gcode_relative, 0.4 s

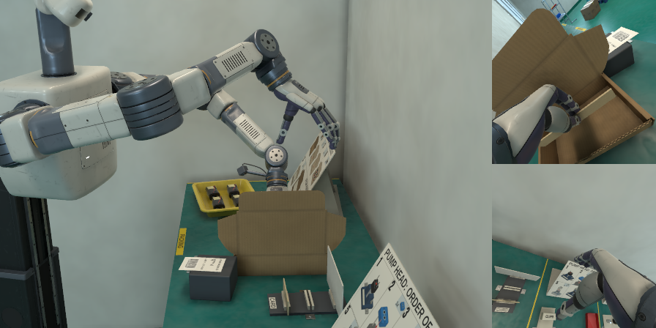R 624 23 472, 0 0 -100, 100 0 0, 96, tips 15 -12 123, 21 106 124, 4 106 125, -13 107 122, -28 104 102. L 480 335 94, 2 -3 -100, -21 98 -3, 0, tips 15 -41 125, 23 -55 125, 7 -54 126, -10 -43 56, -22 -42 51. Base. Camera 826 -1271 846, -24 92 -31, 97 25 -2

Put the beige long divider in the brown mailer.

T2 G91 G1 X0.9 Y-7.2 Z-45.7 A-0.1 B0.3 C-0.3 S0.0
